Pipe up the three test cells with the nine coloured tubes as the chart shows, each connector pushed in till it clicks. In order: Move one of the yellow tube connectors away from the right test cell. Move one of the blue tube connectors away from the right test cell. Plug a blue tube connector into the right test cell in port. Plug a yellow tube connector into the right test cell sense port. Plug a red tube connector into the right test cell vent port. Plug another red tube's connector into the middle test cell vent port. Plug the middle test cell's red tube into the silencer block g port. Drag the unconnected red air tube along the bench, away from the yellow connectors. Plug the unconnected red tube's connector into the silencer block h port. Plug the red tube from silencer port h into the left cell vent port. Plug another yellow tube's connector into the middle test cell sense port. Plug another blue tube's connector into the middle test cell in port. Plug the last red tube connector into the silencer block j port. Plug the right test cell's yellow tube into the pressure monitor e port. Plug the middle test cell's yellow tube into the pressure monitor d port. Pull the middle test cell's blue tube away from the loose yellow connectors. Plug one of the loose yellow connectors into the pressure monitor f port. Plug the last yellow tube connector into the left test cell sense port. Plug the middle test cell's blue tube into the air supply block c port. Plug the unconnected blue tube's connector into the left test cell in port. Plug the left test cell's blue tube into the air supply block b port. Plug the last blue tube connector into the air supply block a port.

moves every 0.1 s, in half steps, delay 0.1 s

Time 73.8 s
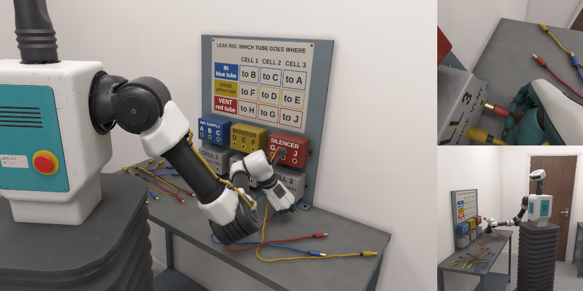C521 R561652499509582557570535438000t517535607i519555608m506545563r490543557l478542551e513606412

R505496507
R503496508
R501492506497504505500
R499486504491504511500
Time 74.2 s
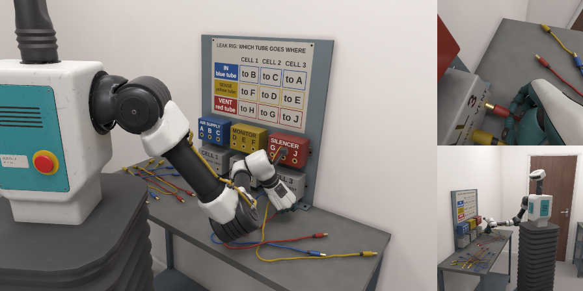C521 R562652501509582557570535438000t517535607i519555608m506545563r490543557l478542551e513606414

R498482502486500516500i501495498m500500501
R500482500484496514500
R502482500495498505500t502506497i501494497
R504484501507502493500t502507496i501493496
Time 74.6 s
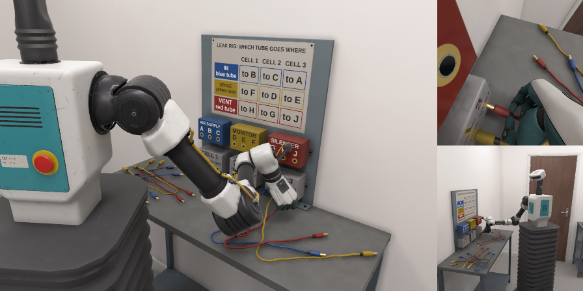C521 R562649500501587549566536435000t516535607i519555608m506545563r490543557l478542551e515604418

R504486501512506488500t502508496i502492496m500500499
R504486501514506488500t502509495i502491495
R504490501511504492500t502510495i502490495r500501499
R503492504505502495500i501490494
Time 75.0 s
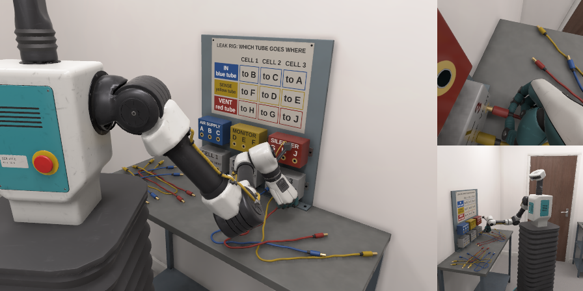C521 R563648500508583556566537435000t516535606i519556608m506545563r490543557l478542551e515604414

hold
hold
hold
R503494508
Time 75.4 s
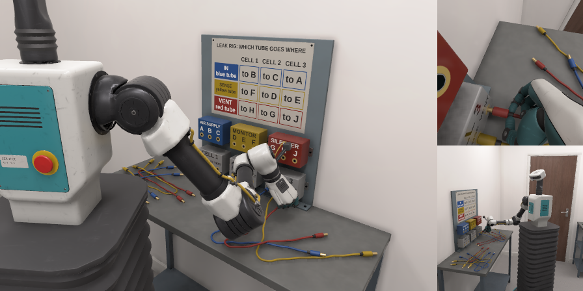C521 R563647500509582557566537435000t516536606i519555608m506545563r490543556l478542551e515604414

R508492511
R508490515
R506490517
R506490517
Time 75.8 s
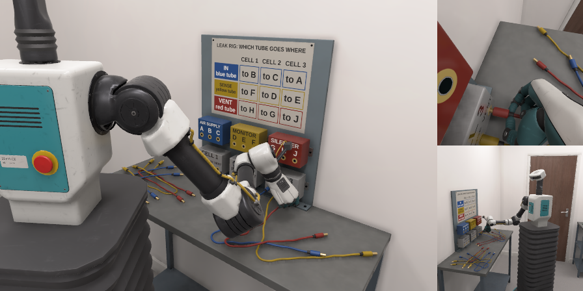C521 R564647501509582556566537435000t515536606i519555608m506545563r490543556l478542551e515604416

R509490519
R509490521
R507490523
hold
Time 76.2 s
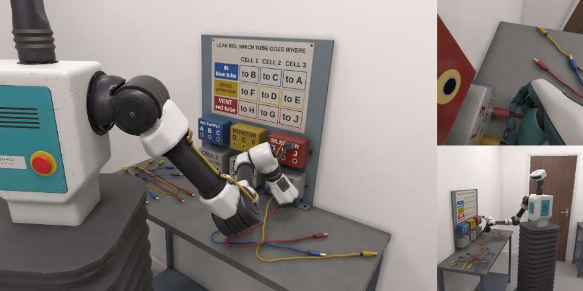C521 R564647502510582556566537434000t514536606i519556608m506545563r490543556l478542551e514604417

R509490519
hold
hold
hold
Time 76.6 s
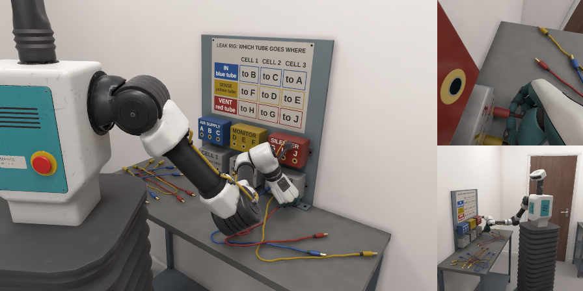C521 R565648503510582556566537434000t515536606i519556608m506545563r490543556l478542551e514604418

hold
hold
hold
R501494508t504508496i502491496m500500501r500499500
R499498504t503502499i500498498m500499505r500498504l500500501
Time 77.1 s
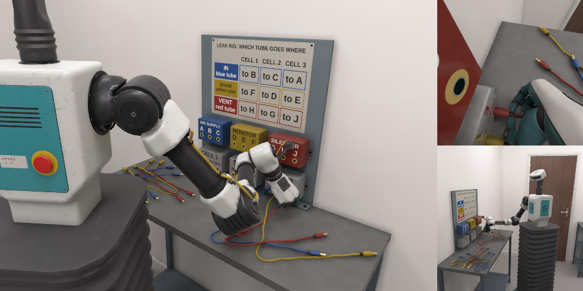C521 R565648503510582556566537435000t515536606i519556608m506545563r490543556l478542551e514604418

R498498502t502495501i499506500m500498508r500498507l501498504
Rt502493500i499509500m500500506r500498508l501498505
Rt502492500i499509500m500500504
Rm500500502r500499503
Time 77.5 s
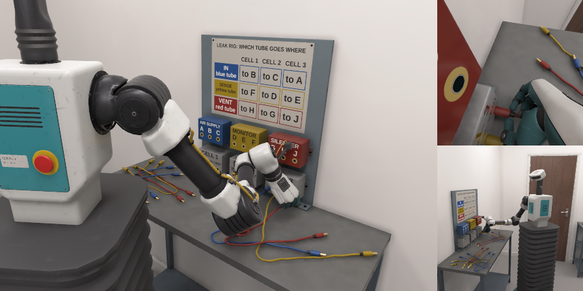C521 R565648503510582557567537435009t517530606i518564608m506544570r490540564l478540556e514604417

Rt500498500i499501500m500500504r500500502l500500502
Rr500500502
Rt500501500i500499500r500500502l500500502
Rr500500501
Rm500500502
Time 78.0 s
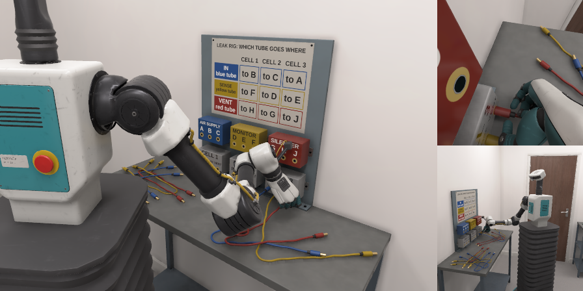C521 R565648503510582557567537435010t518529606i517565608m506543574r490540567l478540559e514604417

R498498498r500500499l501499501
hold
hold
Rm499501501
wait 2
R495472491500496498500m500501501
R492450485499490496500
R490450483499478494500
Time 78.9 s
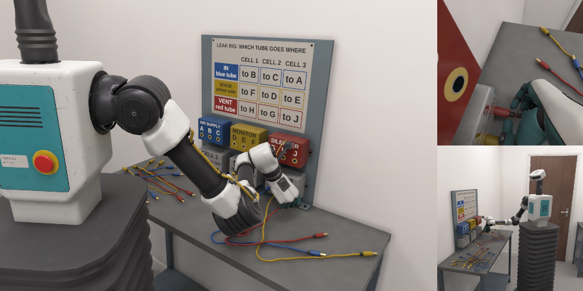C521 R564645502509582557568536436010t518529606i517565608m506544575r490540566l479539559e517603414

R484468486497468492500
R480480489495464491500m500500499
R477484491494462489500
R475486491497462490500
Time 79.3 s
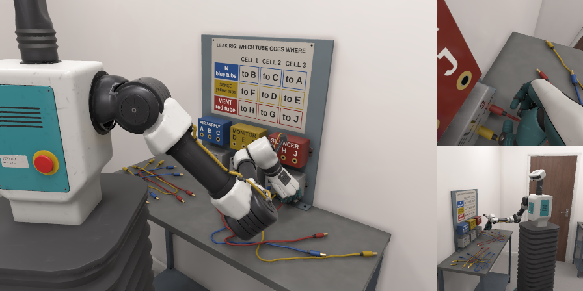C521 R561639499502583556582530452010t518529606i517565608m506544574r490540566l479539559e523598405

R475490491497462490500
R472492490497464490500
R470494490495464491500
R470498490495462491500
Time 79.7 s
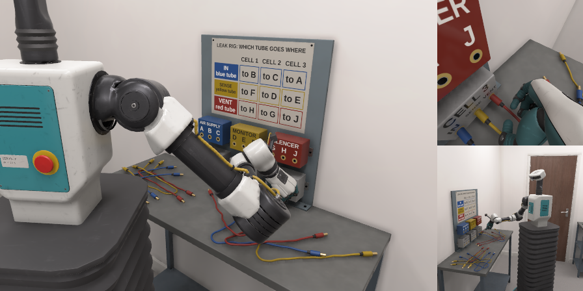C521 R556638497494585553594523474010t518529606i518565608m506544574r490540566l479539559e527592397

R471502492497462490500
R471504492497464490500
R473504494497466490500
R477506495497470492500
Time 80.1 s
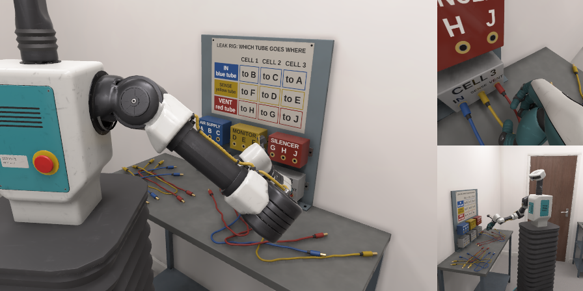C521 R550639495486587547599516499010t518529606i518565608m506544574r490540566l479539559e530587391

R483506496497478494500
R490504499498488498500
hold
hold
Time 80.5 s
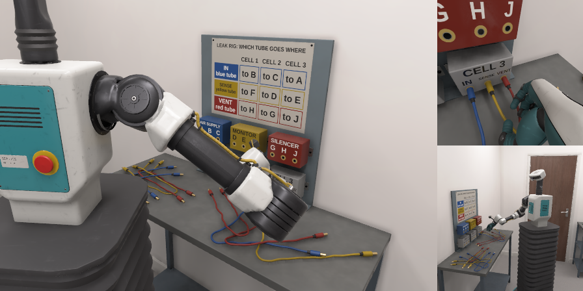C521 R547640494483588544598513512010t518529606i518565608m506544574r490540566l479539559e531585389

hold
hold
hold
R498496502
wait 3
B501504500
B502515500
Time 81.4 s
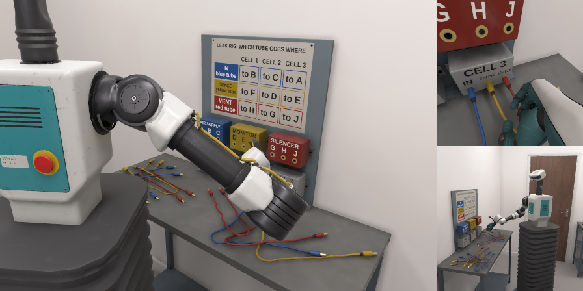C521 R547640494483588544598513512010t518529606i518565608m506544574r490540566l479539559e531585389

B504530500
R486494504 B506543500
B507551500
B508555500
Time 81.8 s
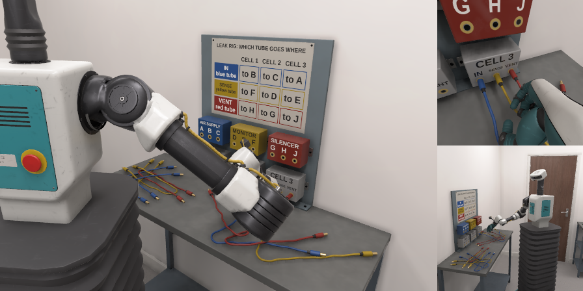C521 R533640497483588544598514512010t518529606i518565608m506544574r490540566l479539559e513586393

B508553500
B507546500
B504533500
B502518500
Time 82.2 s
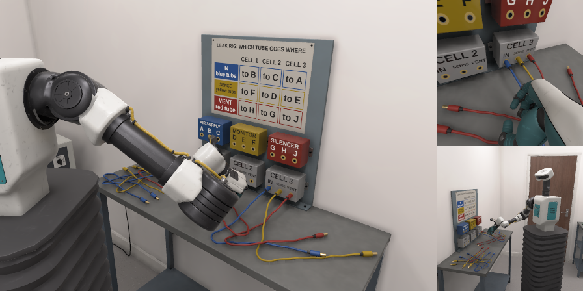C521 R510639502483588544598513512010t518529606i518565608m506544574r490540566l479539559e494585397

hold
hold
hold
hold
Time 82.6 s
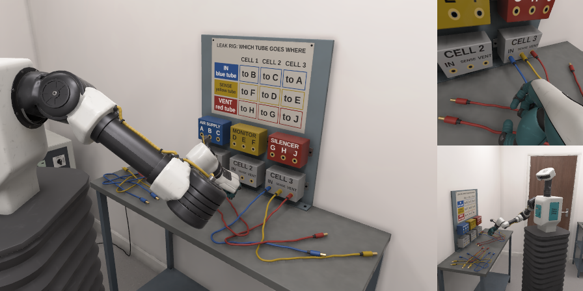C521 R510640502483588544598514512010t518529606i518565608m506544574r490540566l479539559e493585397

hold
hold
hold
hold
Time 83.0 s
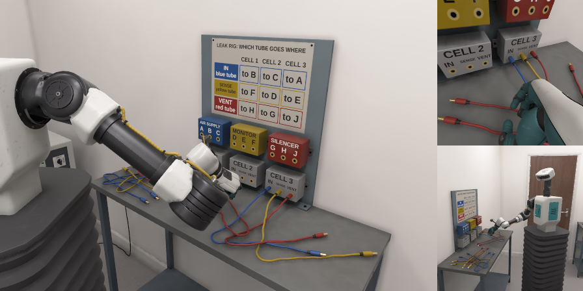C521 R509640502483588544598513512010t518529606i518565608m506544574r490540566l479539559e493585397

hold
hold
hold
R501500522499494496500
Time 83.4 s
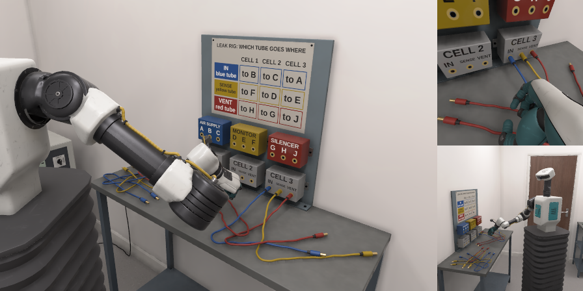C521 R509640502483588544598513512010t518529606i518565608m506544574r490540566l479539559e493585397

R504504544499486492500
R507508564499480490500
R510512571498476488500
R509514578500474486500
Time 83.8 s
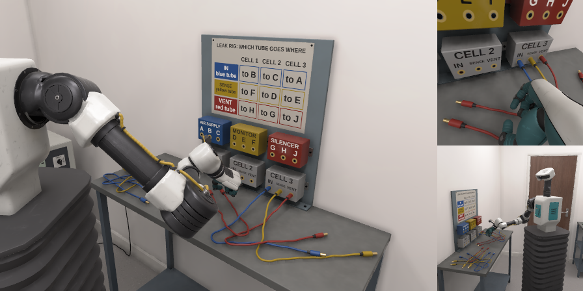C521 R511642511483589541597509522010t518529606i518565608m506544574r490540566l479539559e484598407

R508516574500476486500
R504524558498482488500
R503532536499488492500
R500524516499492496500
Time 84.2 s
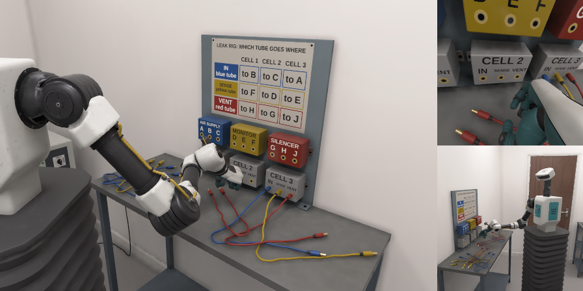C521 R512646525484591538593501537010t518529606i518565608m506544574r490540566l479539559e475606419

hold
hold
hold
hold
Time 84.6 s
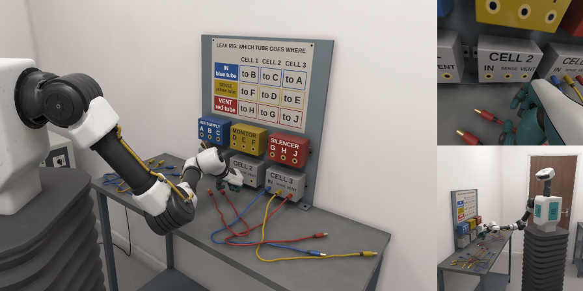C521 R513649526484591537592500539010t518529606i518565608m506544574r490540566l479539559e474607420

hold
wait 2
R490512514500506498500
R482528529500510498500
R478540533500510500500
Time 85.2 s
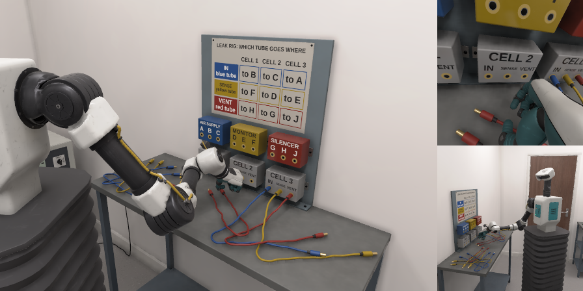C521 R512651527485592537593500537010t518529606i518565608m506544574r490540566l479539559e469609424

R485540524500506500500
R491536511
R496530503
hold
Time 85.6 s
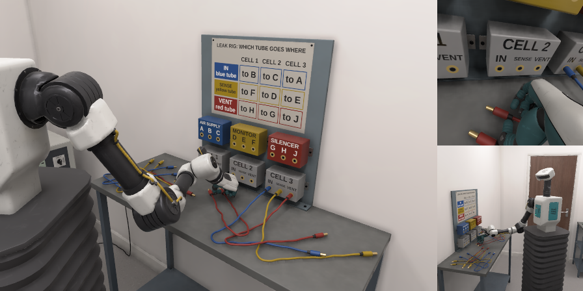C521 R509659532486592538594500534010t518529606i518565608m506544574r490540566l479539559e464612429

R498504498
hold
Rt499499501
hold
